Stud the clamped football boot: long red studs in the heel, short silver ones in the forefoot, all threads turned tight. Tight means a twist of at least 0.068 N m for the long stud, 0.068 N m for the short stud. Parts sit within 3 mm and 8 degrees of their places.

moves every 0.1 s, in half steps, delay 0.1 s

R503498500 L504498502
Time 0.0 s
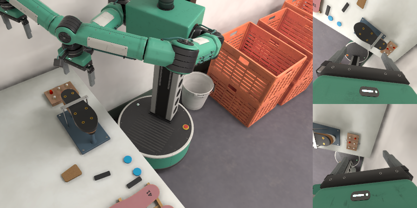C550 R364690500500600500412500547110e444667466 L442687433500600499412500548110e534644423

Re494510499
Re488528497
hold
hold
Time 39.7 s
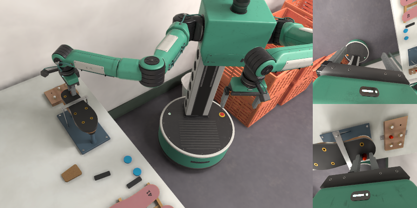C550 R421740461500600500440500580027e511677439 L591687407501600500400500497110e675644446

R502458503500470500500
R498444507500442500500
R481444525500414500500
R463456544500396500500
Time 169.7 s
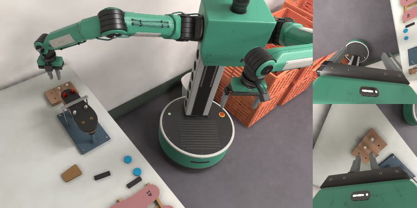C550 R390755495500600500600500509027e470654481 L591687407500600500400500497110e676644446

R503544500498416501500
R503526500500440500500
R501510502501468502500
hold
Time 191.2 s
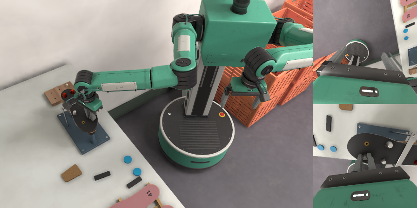C550 R449740425500600499418500558016e540671433 L591687407500600500400500497110e675644446

R501498504500444500500
R501498504500414500500
R502498503501398502500e495482504
R502496503500392503500
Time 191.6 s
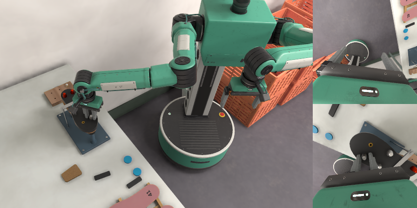C550 R448740426500600500401500514024e539670433 L591687407501600500400500497110e675644446

R502496503498390501500
R502498503500390500500
R501498502501388502500
R501496502501390502500
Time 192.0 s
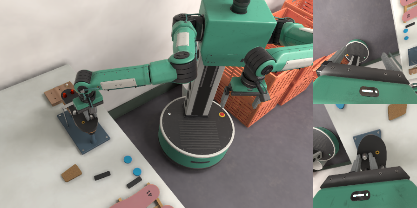C550 R449740426500600500423500436024e539665434 L591687407500600500400500497110e675644446

R501496502500390500500e492472509
R503496500500390500500
R502496503498390501500
R502496503498390501500
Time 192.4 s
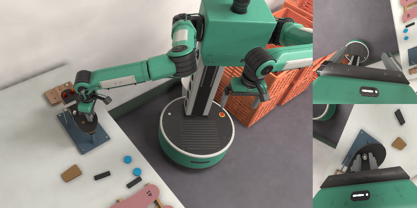C550 R449740425500600500497500400024e537659436 L591687407501600500400500497110e675644446

R501496502500390500500
R501498502500390500500
R501498502498390501500
R502496503498390501500e484468515
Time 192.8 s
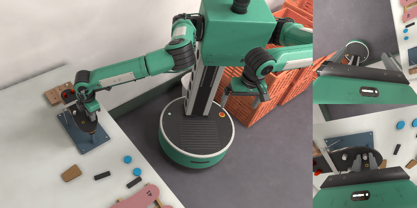C550 R448740425500600500572500431024e535654438 L591687407500600500400500497110e675644446

R504496502500390500500
R502496503501390502500
R501496502500390503500
R501496502500390500500
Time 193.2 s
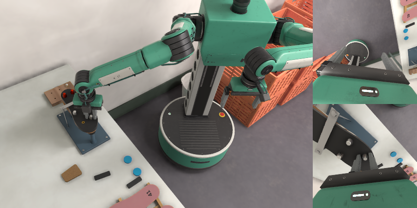C550 R448740426500600500600500507024e532646442 L591687407500600500400500497110e675644446

R502496503500390500500
R502498503500392500500
R501496502500392500500
R501496502500396500500
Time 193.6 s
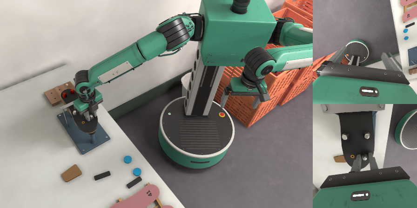C550 R448740426500600500562500579024e527639447 L591687407500600500400500497110e675644446

R503496500500408500500
R503498500500444500500
hold
R502496503
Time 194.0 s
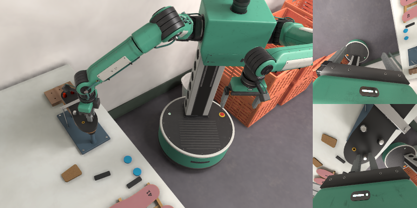C550 R448740425500600500512500599024e521633452 L591687407501600500400500497110e675644446

hold
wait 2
R501498504
hold
hold
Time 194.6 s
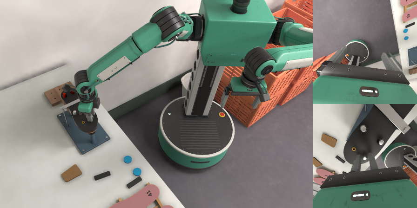C550 R448739426500600500512500599024e521633452 L591687407500600500400500497110e675644446

hold
R501496502500524500486
R501498502500554500500
R502498503500582500500
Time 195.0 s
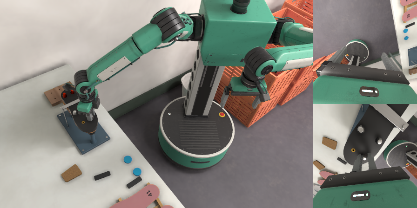C550 R448739425500600500525500597017e522634452 L591687407501600500400500497110e675644446

R502498503500600500500
R502498503500608500500
R502498503500610500500
R501498504500610500490
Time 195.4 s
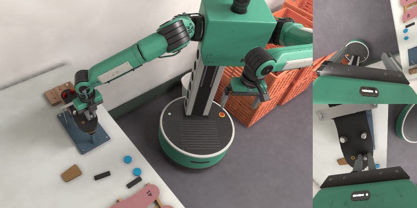C550 R448740426500600500585500553016e527640446 L591687407501600500400500497110e675644446

R501498504501610502500
R500498503501610502500
R500498503500610500500
R500500503500610500500e512536483
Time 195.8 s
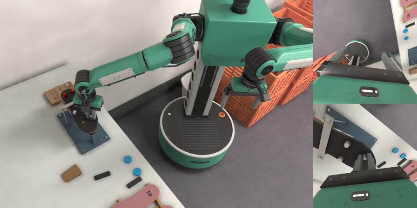C550 R449740426500600499596500473016e533648441 L591687407500600500400500497110e675644446

R500500503500610500500
R498500504500610500500
R498500504502610499500
R498500504503610500500
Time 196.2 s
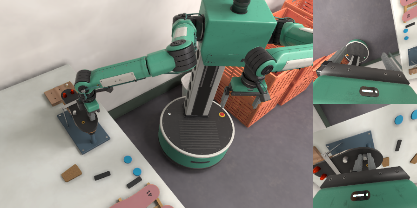C550 R449740425500600499545499410016e536655438 L591687407500600500400500497110e675644446

R498500504501610502500
R499500506501610502500e505528491
R498500507501610502500
R498500507500610500500
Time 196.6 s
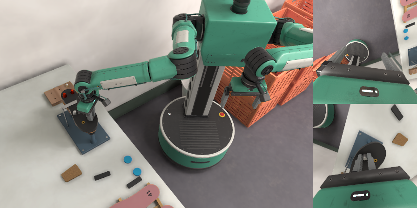C550 R449740425500600499463499407016e538661435 L591687407500600500400500497110e675644446

R498500507502610499500
R499500508503610500500
R499500508503610500500
R499500508502610499500
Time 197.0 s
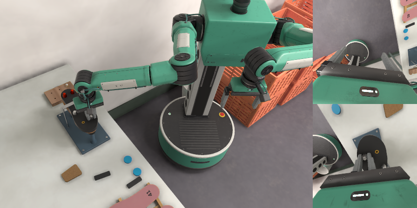C550 R449740425500600499406500465016e539666434 L591687407501600500400500497110e675644446

R499500508502610499500e499520496
R499500508502604499500
R502500509502592499500
R502500509502560499500
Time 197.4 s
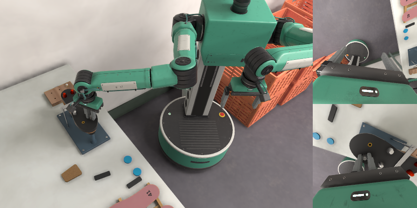C550 R449740425500600499409500542016e540670433 L591687407500600500400500497110e675644446

R502500509502524499510
R502500509503480500508
R501498507501444502500
R501496502500416500500
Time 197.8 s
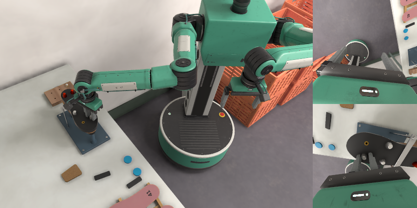C550 R449740426500600500412500547024e540672433 L591687407501600500400500497110e675644445

R503498500500398500500e494480505
R501498502500390500500
R502496503500388500500
R502496503501390502500
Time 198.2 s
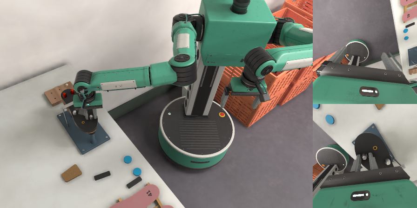C550 R449740426500600500404500472024e539668434 L591687407500600500400500497110e675644446

R501496502500390503500
R501496502498390501500
R502498503500390500500e491476507
R501498502500390500500
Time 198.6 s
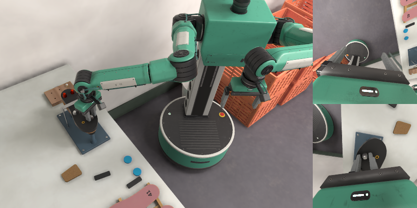C550 R449740426500600500456500410024e538664435 L591687407500600500400500497110e675644446

R501496502500390500500
R501496502498390501500
R502496503498390501500
R502496503498390501500
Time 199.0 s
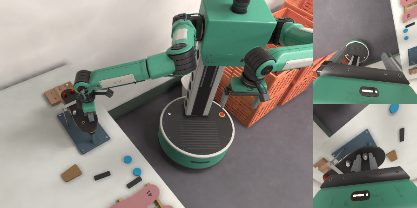C550 R448740426500600499538499407024e536658437 L591687407500600500400500497110e675644446

R501496502501390502500e484472512
R501498502501390502500
R501496502500390500500
R502496503500390500500
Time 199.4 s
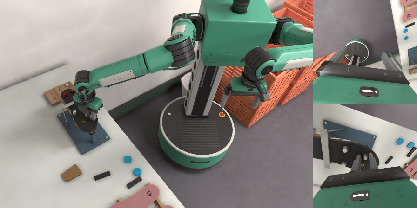C550 R448740426500600500594500466024e534651440 L591687407500600500400500497110e675644446

R503496500498390501500
R503498500498390501500
R501496502500390500500
R501496502500390500500
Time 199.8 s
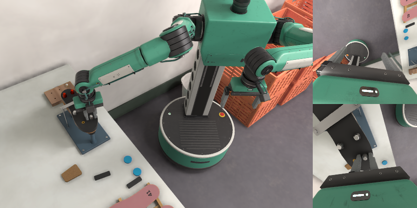C550 R448740425499600500588501547024e530643444 L591687407500600500400500497110e675644446

R501496502500390500500
R502496503500396500500
R504496502500408500500
R502498503500444500500
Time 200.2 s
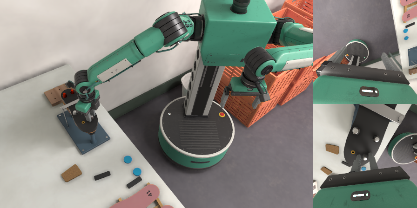C550 R448740425500600500528500596024e524636450 L591687407500600500400500497110e675644446

R501498502500480500500
hold
hold
R502496503500526500486
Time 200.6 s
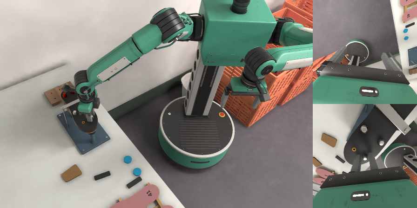C550 R448740425500600500511500599024e522634452 L591687407500600500400500497110e675644446

R502496503500554500500
R502498503500578500500
R502498503500598500500
R502498503500606500493
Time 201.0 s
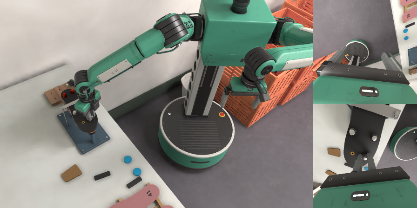C550 R448740426500600500555500584016e525637449 L591687407501600500400500497110e675644446

R501498502500606500500
R501498502500606500500
R501498502500606500500
R501498502500606500500
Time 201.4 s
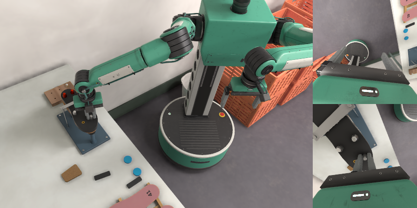C550 R449740426500600499598500518016e530644443 L591687407500600499400500497110e675644446

R498498501501606502500
R498498501500606500500
R498498501500608500500
R498498501500608500500
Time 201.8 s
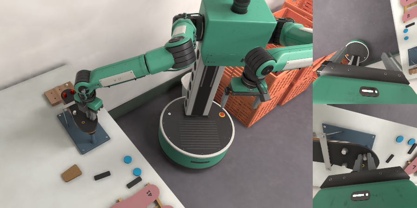C550 R449740426500600499581499441016e534652439 L591687407500600500400500497110e675644446

R497498502501606502500e509530488
R497498502501606502500
R497498502501606502500
R498498504501606502500
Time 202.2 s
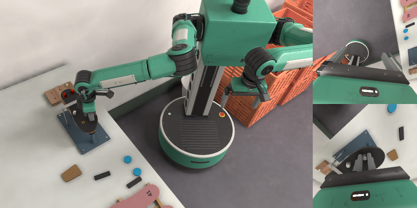C550 R449740425501600500513500401016e537658436 L591687407500600500400500497110e675644446

R497498505501608502500
R497498505501606502500
R497498505501608502500e505524493
R498498507501606502500
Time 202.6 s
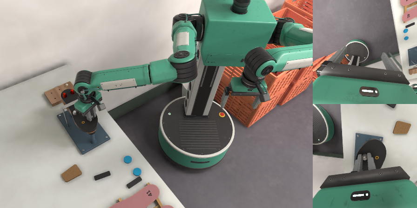C550 R449740425501600500437500422016e538664434 L591687407500600500400500497110e675644446

R498498507500606500500
R498500507500608500500
R499500508501606502500
R499500506503596500500
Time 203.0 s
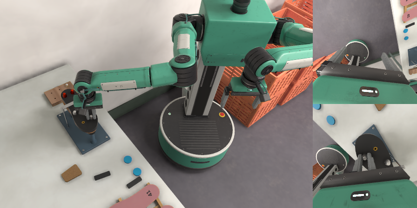C550 R449740425500600499400500492016e539668433 L591687407500600500400500497110e675644446

R499500506502584499500
R499500506500568500500
R498498504500554500500
R498498504500540500500
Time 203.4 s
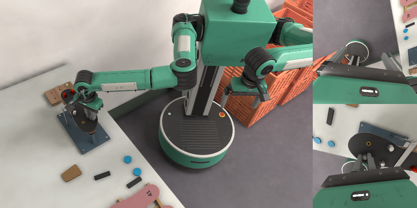C550 R449740426500600500412501548016e540672433 L591687407500600500400500497110e675644446

R498498504501528502500e500502500
R499498506501516502500
R499498506500510500500
hold
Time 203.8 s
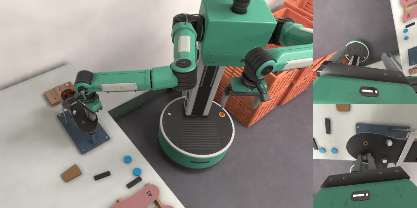C550 R449740425500600500422500563016e540672432 L591687407500600500400500497110e675644446

hold
R499498506500500503511
R499494506
R499482506500500500500
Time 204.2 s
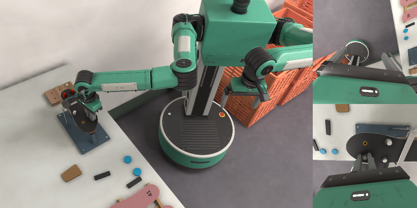C550 R449740426500600499424500564027e540672432 L591687407500600500400500497110e675644446

R501468504500496500500
R497444510500472500500
R490428523500446500500
R471444551500420500500
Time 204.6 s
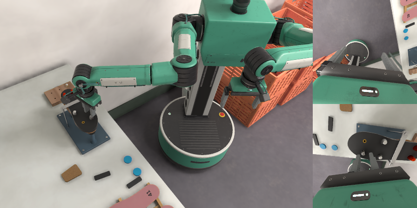C550 R448731427500600499415500552027e540668433 L591687407500600500400500497110e675644446

R454472577501402502500e450460517
R445492589500396500500e440462521
R445498592500394500500e436464525
R447498591501394502500
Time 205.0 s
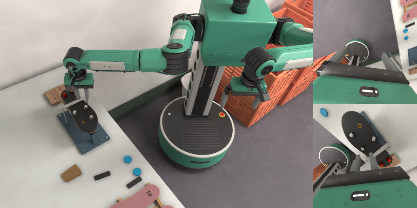C550 R437726443500600499401500483027e530658437 L591687407501600500400501497110e675644446

R449496591500392503500
R448498592500394503500
R447498591501394502500
R445498592501392502500e424462552
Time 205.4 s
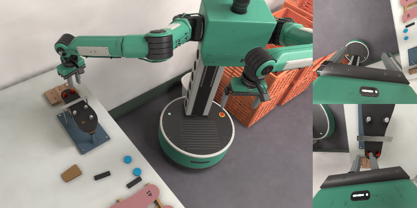C550 R425726463500600499444499417027e515650445 L591687407500600500400500497110e675644446

R447500591500394500500e426460561
R448504589500394500500e427466565
R448510586500394503500
R449522584500392503500
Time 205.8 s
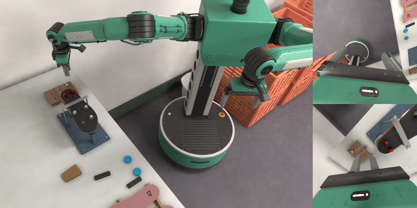C550 R413727482500600500521500402027e499642458 L591687407500600500400500497110e675644446

R452540581500392500500
R459560568500394500500
R469576555498394501500
R481588538500394503500
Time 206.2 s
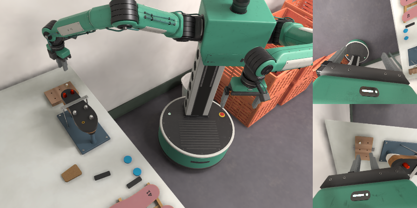C550 R402738498500600500586499449027e482639475 L591687407500600500400500497110e675644446

R490594523500396503500
R496592511498394501500
R501584504500398500500
R501564502500416500500
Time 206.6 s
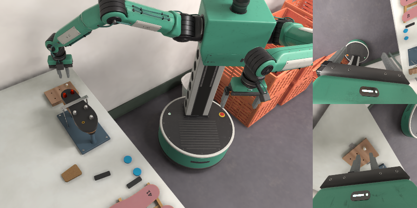C550 R399759502500600500597500526027e471643488 L591687407500600500400500497110e676644446

R501540502498440501500
R504516502498468501500
hold
hold
